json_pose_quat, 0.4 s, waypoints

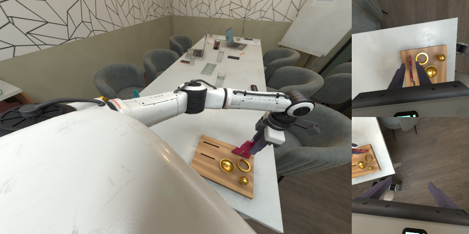R 465 -345 343, 0 0 -100, 0 -100 0, 128. L 556 24 115, 0 0 -100, -91 -40 0, 36. Base. Head 48 47. Camera 123 60 597, 46 51 -73, 75 -67 0
{"right": {"position": [0.465, -0.345, 0.343], "rotation": [0.000, -1.000, 0.001, 0.000], "gripper": 0.128}, "left": {"position": [0.556, 0.024, 0.115], "rotation": [0.001, 0.838, -0.546, 0.000], "gripper": 0.036}, "base": [0.000, 0.000, 0.000], "head": [0.842, 0.817]}

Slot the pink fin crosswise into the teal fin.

{"left": {"gripper": 0.000}}
